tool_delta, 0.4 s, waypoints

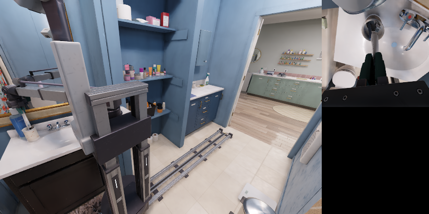R -1106 475 864, -1 100 0, 30 0 95, 5. Base. Camera 754, 1 42 91, 100 -3 0

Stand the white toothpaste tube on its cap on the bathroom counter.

R501500425500500500495
